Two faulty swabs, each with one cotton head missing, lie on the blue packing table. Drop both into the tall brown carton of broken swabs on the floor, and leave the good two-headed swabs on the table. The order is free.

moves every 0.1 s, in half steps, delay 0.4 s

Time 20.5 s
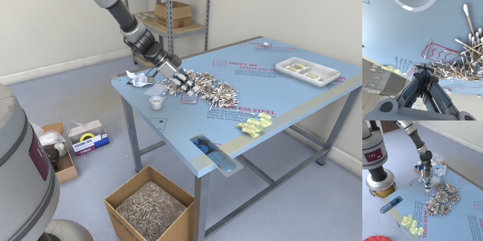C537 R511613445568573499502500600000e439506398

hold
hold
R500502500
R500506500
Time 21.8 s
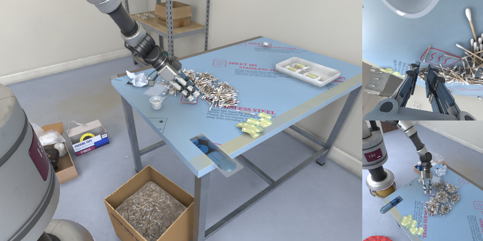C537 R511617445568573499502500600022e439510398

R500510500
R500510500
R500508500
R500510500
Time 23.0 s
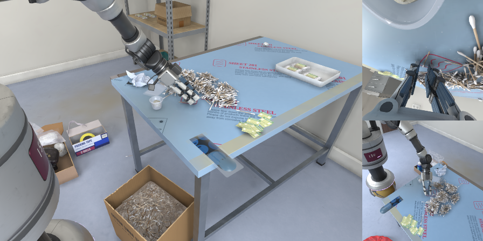C537 R511621445568573499502500600022e439514398

R500504500
R500508500500500500478
hold
hold
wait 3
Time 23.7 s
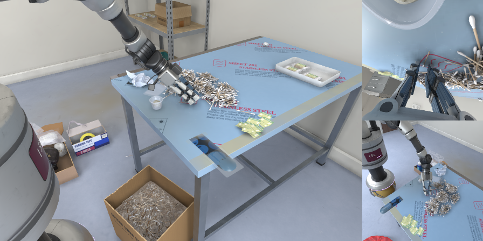C537 R511621445568573499502500600022e439514398

hold
hold
R500504500
R500496500
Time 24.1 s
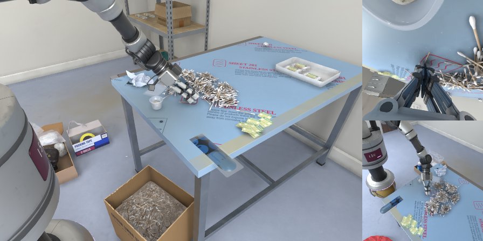C537 R511622446568573499502500600001e439514398

R500486500
R500472500
R500464500
R500464500
R500468500
R500480500
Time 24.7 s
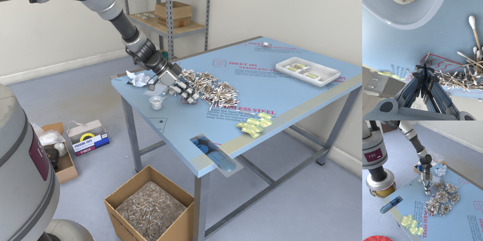C537 R511621446568573499502500600001e439513398

hold
hold
hold
R487496491500498500500
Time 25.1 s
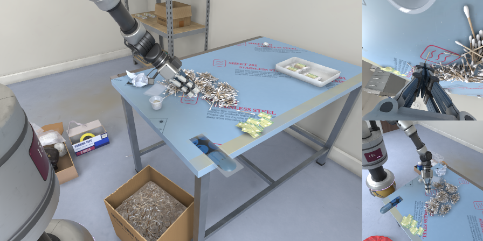C537 R511614445568573499502500600001e439507398

R472492481500496500500
R450488463500494500500
R433484448498494500500
R417484436498494500500
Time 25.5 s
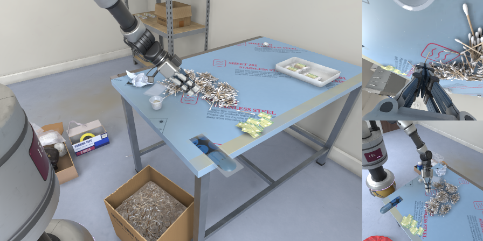C537 R511613446568573499502500600001e439506398

R411486434500494500500
R407492431500492500500
R405496429498492500500
R404502427498492498500
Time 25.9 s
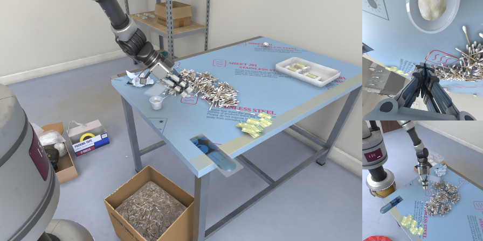C537 R503611439568573501498500600001e436497397

R405512429498492498500
R409526431500492498500
R413538434500492500500
R422558439500492500500
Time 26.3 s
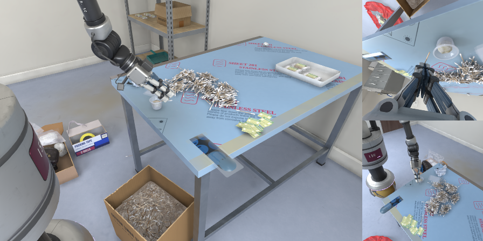C537 R486609426568573505493500600001e429485397

R431576449500492500500
R450596461500492500500
R467608473500492500500
R487616487500492500500
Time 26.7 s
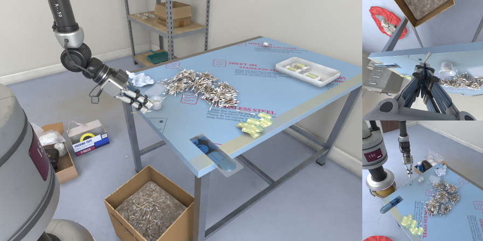C537 R468613413569572509487500599001e421485400

R498618498500490500500
R511618507500490500500
R521614514500490500500
R528612519500492500500
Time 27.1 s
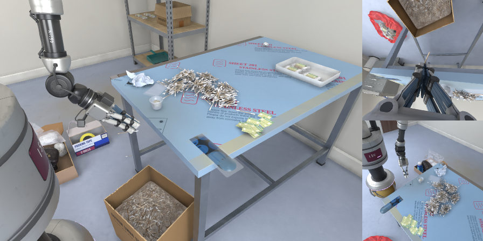C537 R458630405569571513482500598001e416502406

R532610523500492500500
R537608527500490500500
R539606528500490500500
R537592527502492500500
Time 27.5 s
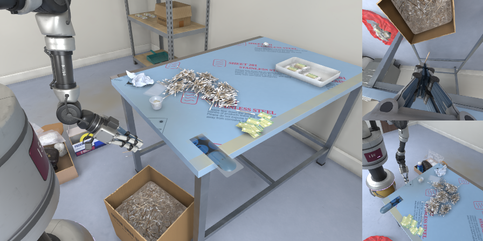C537 R459652406568571517476500597001e418525407

R532576523502492502500
R526554518
R517534512500496502516
R507514507500498500500
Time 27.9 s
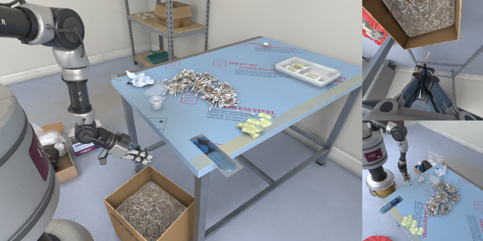C537 R466673410568571520471501596001e423546401

R502504502
R500500502
hold
hold
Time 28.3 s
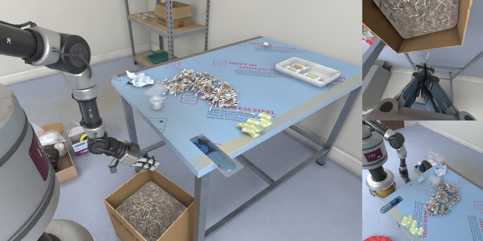C537 R471685414567571523468500595001e426558394

hold
hold
hold
hold
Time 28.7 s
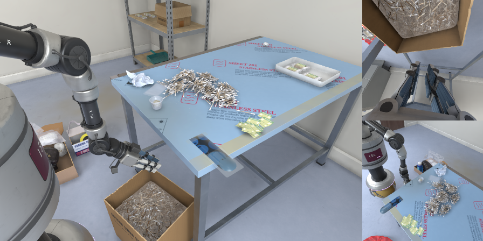C537 R471686414567571523467500594022e426559394

R487484495500500500540
R473464491500500500540
R450436485500500500540
R438420478500500500540
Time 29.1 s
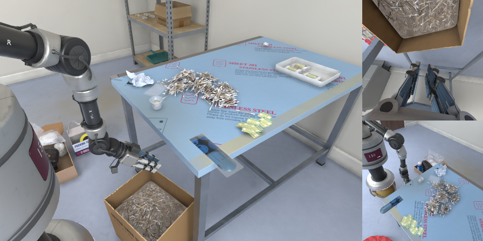C537 R471686414567571523467500594022e426559394

R433416476
R442426480
R458448486
R473464491
